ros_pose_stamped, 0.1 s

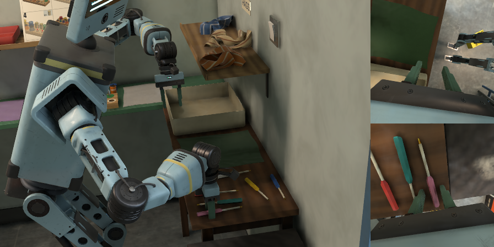R 431 -324 12, 1 0 -100, 5 -100 0, 38. L 376 163 180, 1 -31 -95, -100 -1 -1, 51. Base. Camera 255 -1623 994, 8 89 -45, 99 -13 -8
right_pose: {position: {x: 0.4309, y: -0.3239, z: 0.0121}, orientation: {x: 1.000, y: 0.025, z: 0.004, w: 0.001}}
right_gripper: {position: 0.0382}
left_pose: {position: {x: 0.3757, y: 0.1631, z: 0.1805}, orientation: {x: 0.700, y: -0.696, z: 0.115, w: 0.109}}
left_gripper: {position: 0.0511}
base: {forward: 0.0000, left: 0.0000, turn_left: 0.000}

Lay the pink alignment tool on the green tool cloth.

right_pose: {position: {x: 0.4309, y: -0.3239, z: 0.0096}, orientation: {x: 1.000, y: 0.025, z: 0.003, w: 0.002}}
right_gripper: {position: 0.0384}
left_pose: {position: {x: 0.3760, y: 0.1630, z: 0.1802}, orientation: {x: 0.700, y: -0.696, z: 0.114, w: 0.109}}
base: {forward: 0.0000, left: 0.0000, turn_left: 0.001}
